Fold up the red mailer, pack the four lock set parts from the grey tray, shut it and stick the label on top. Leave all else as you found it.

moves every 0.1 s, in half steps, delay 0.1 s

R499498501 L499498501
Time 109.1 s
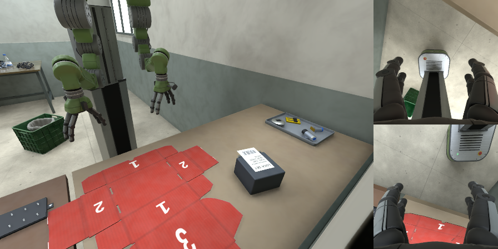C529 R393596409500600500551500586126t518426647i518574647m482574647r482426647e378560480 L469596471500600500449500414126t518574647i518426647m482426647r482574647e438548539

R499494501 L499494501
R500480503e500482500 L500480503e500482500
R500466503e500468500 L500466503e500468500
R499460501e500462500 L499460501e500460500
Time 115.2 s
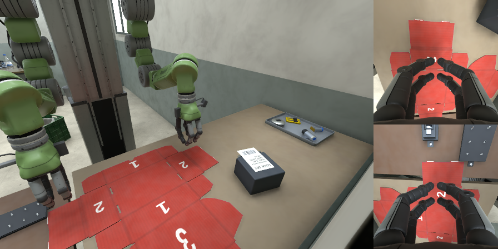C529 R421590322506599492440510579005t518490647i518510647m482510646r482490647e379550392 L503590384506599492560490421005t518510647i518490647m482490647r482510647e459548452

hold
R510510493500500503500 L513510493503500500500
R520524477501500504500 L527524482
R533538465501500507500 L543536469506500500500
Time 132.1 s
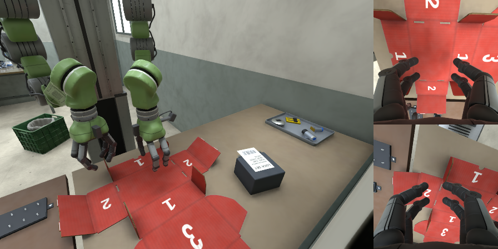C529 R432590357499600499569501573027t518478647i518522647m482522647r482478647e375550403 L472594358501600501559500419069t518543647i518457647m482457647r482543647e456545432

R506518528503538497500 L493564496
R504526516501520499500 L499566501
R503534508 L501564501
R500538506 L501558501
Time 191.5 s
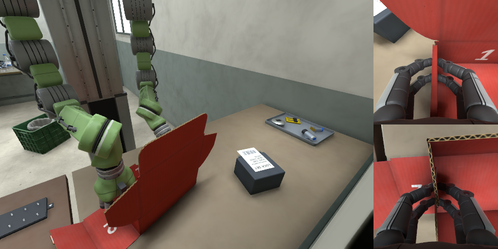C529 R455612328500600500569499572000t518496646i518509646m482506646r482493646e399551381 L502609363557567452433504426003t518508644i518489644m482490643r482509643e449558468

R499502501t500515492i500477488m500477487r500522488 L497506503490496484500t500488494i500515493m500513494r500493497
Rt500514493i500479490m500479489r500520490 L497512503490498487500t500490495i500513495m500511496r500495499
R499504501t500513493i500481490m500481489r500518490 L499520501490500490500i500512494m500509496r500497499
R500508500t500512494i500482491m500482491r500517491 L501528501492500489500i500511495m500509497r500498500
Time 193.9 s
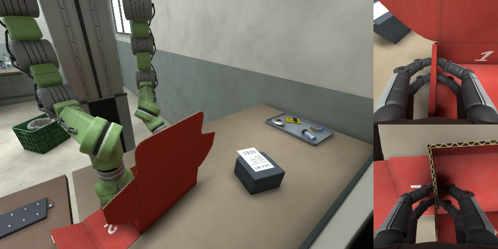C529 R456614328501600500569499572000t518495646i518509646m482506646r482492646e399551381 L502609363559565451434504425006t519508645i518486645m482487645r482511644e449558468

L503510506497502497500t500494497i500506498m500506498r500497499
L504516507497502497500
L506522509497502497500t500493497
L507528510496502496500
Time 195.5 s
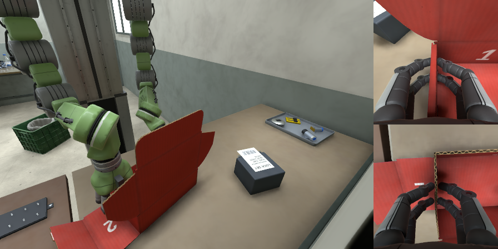C529 R455606329501600500569499572009t518489647i518514646m482511646r482487646e398551381 L502609363558565451433504426003t519507645i518488644m482489644r482509643e449558469

R493442501500498500500t500483500i500517500m500517500r500483500 L499498501497498497500
R486452494497488500500i500511500r500489500 L499496501
R476464487494474497500i500504500 L497496503499500499500
R460478483489458497500m500503500 L496498504499504499500
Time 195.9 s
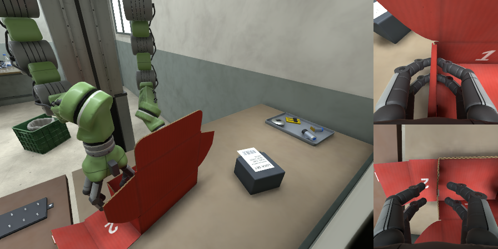C529 R452594327502600498562500578044t518471647i518531646m482529647r482470646e397548381 L502609363559565451434504425003t519507645i518488644m482489644r482509643e449558469

R446490480484446499500 L496498507499506499500
R432496488482442501500 L493498516499508499500
R424496500480442503500 L491500520499512501500
R417498510480444506500 L489500523499516501500
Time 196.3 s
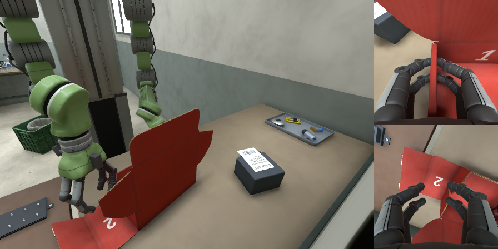C529 R439592324506599487526511596044t518470647i518530646m482530647r482470646e387551388 L501609366556565448429504430003t519507645i518488644m482489644r482509643e448558473

R414502512480446508500 L490500524499516499500
R417504512480448511500 L489500523499516499500
R422506507480446514500 L489500520500514500500
R428508493479444515500 L491500514499510501500
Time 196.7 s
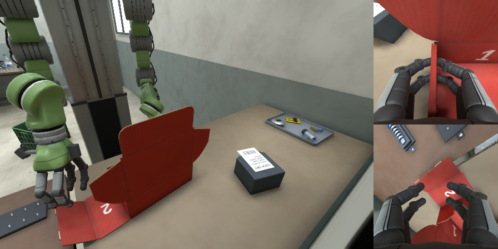C529 R423593326506597477492524597044t518470647i518530646m482530647r482470646e377554398 L499609369550564442422504437003t519507645i518488644m482489644r482509643e446557478

R436508481480442517500 L496500510497506500500
R449508474482446518500 L499504507499504499500
R462506470484454516500 L501508504499502499500
R475504477489466511500 L503512503496502499500
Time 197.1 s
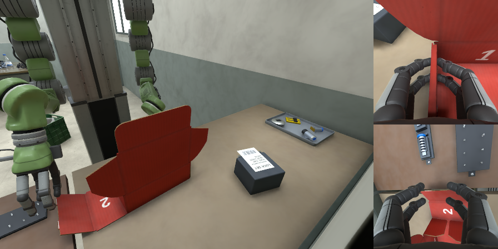C529 R410594320507594465449533579044t518470647i518530646m482530647r482470646e370555407 L498609371548564440420505441003t519507645i518488644m482489644r482509643e445556481

R484502487491480508500 L503514506
R494500494496492504500
R500500497499498501500
hold
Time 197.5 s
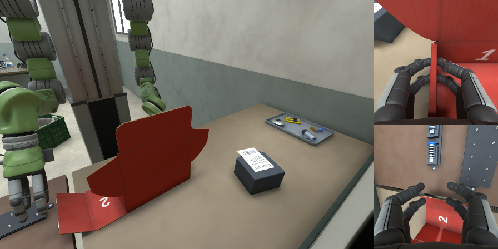C529 R408595318507593463440534573044t518470647i518530646m482530647r482470646e370555408 L498609371547565440419504441003t519507645i518488645m482489644r482509643e445556481

hold
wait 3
R504498501
hold
hold
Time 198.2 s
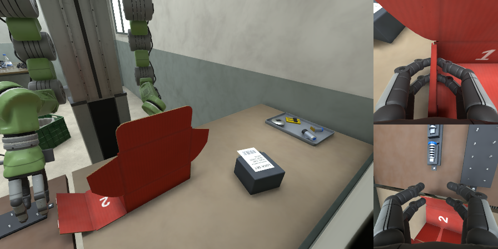C529 R408595318507593463440534573044t518470647i518530646m482530647r482470646e370555408 L498609371547565440419504441003t519507645i518488645m482489644r482509643e445556481

hold
R503516500
R504532499500498500500
R504538499
R504538499
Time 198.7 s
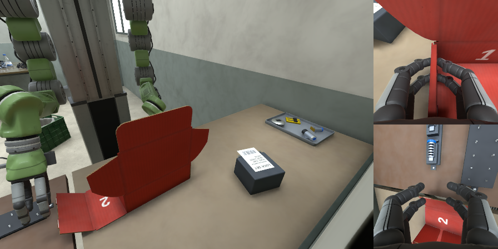C529 R409599318507593463440534572044t518470647i518530646m482530647r482470646e370556408 L498609371547565440419504441003t519507645i518488645m482489644r482509643e445556481

R507534501
R510526507
R516506513503500494500
R523488517507500490500
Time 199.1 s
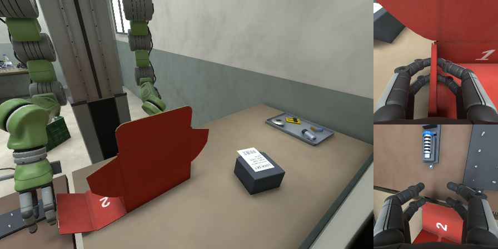C529 R410605318507593463440534572044t518470647i518530646m482530647r482470646e370557408 L498609371547565440419504441003t519507645i518488644m482489644r482509643e445556481

R528480520511500486500
R530484521513500484500
R528504520509500486500
R528524520507500490500
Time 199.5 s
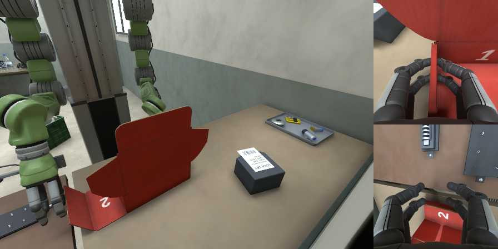C529 R415602322516594470443534575044t518470647i518530646m482530646r482470646e370556408 L498609371547565440419504441003t519507645i518488644m482489644r482509643e445556481

R525538520
R524542516
R525540506499500499500
R528532494
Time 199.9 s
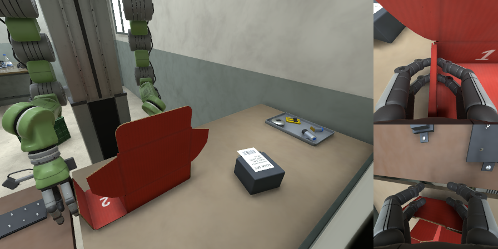C529 R420609325520594473444534576044t518470647i518530646m482530646r482470646e370557409 L498609371547565440419504441003t519507645i518488645m482489644r482509643e445556481

R528518480
R530504473500500500500
R524494485r500501501
R517486500
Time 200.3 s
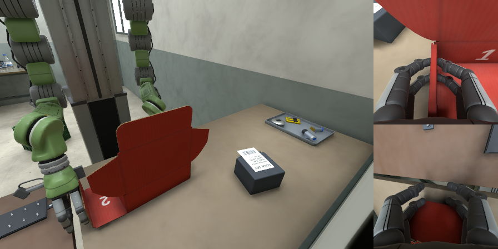C529 R426614322521594473444534576044t518470647i518530646m482530646r482470646e372558404 L498609371547565440419504441003t519507645i518488645m482489644r482509643e445556481

R511474509493502496500
R508464514486504489500
R511456520475504480500
R515452527465502473500r500500499
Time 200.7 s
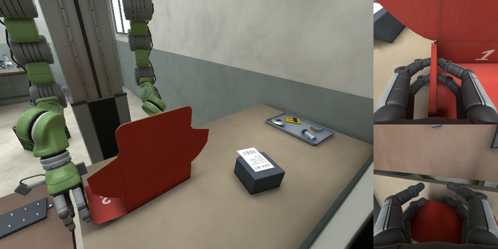C529 R428609322524592468446540574044t518470647i518530646m482531647r482470647e371558406 L498609371547565440419504441003t519507645i518488645m482489644r482508643e444556481

R524454535456496473500
R532458541455492477500
R539468543456484487500m500501501r500499500
R544474541456476498500
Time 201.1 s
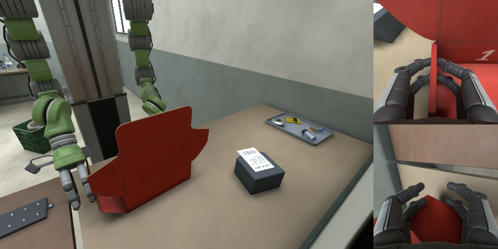C529 R434598329541572444453569555044t518470647i518530646m482529646r482471646e356557422 L498609371547565440419504441003t519507645i518488645m482489644r482508643e444557481

R549480538460468514500
R551484537465462530500
R547490530467458541500
R537498526467456547500m500500499
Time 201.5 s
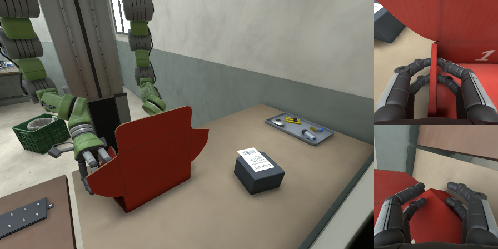C529 R443594336547562436437574525044t518470647i518530646m482530647r482470647e352557421 L498609371547565440419504441003t519507645i518488645m482489644r482508643e444556481

R528502520470454549500
R520506517472454551500r500501500
R517508514473454552500
R513510513477458551500r500502500
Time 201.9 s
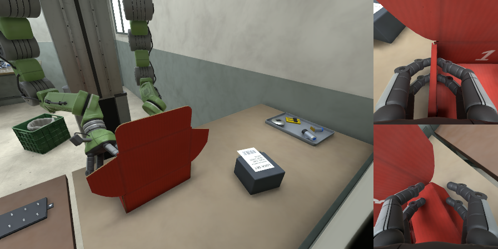C529 R449594340545563437414548486044t518470647i518530646m482530646r482469647e353557416 L498609371547565440419504441003t519507645i518488645m482489644r482508643e444556481

R511508509483464542500 Li499529484m499528484r499478488
R507508507487472532500
R506506506491482523500r500502500
R503506503494490514500r500502500
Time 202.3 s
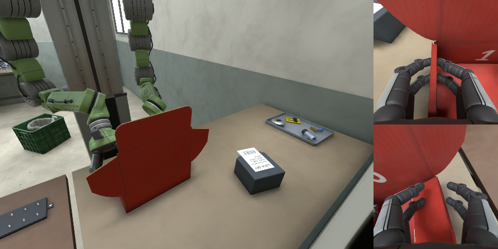C529 R451595342541568439411517458044t518470647i518530646m482530646r482469647e356556414 L498609371547565440419504441003t519507645i518488644m482489644r482508643e444556481

R503504500499496507500
hold
hold
hold
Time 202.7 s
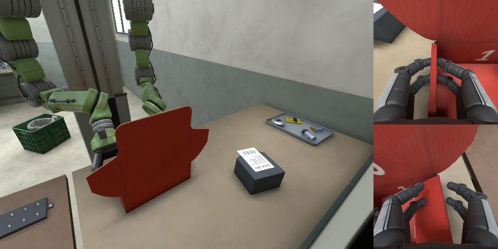C529 R451596343540569440412510454044t518470647i518530646m482530646r482471647e357556413 L498609371547565440419504441003t519507645i518488645m482489644r482508643e444556481

R497510497t500505500i500496500m500495500r500505500
R497520494
R501534487499498501500t500505500i500496500r500505500 L501512504
R506542483497494506500t500505500i500496500m500496500r500499500
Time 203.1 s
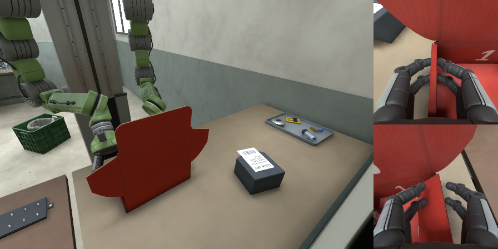C529 R451599342540569440412510454037t518475647i518527646m482527646r482474647e357557413 L498609371547565440419504441003t519507645i518488645m482489644r482508643e444556481

R506542483493490510500t500505500i500496500m500501500 L500510503
R504536484491486511500t500505500i500496500m500501500r500498500 L500508503
R503526489493486513500t500505500i500496500 L500506503497498497500
R500514492493490510500t500505500i500496500 L499504501
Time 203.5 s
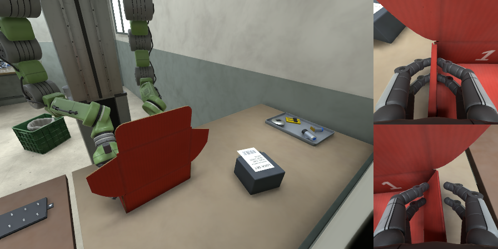C529 R452607338540570440416501445025t518481647i518522646m482526646r482470647e360558413 L498609371547565440419504441003t519507645i518488644m482489644r482509643e445556481

R497506494494494506500t501500500i500496500r500501500
R494504497t500499500i500496500 L499502501497500500500
R494504497i500496501r500501500 L499500501
R494504497i500496501r500501500 L499498501
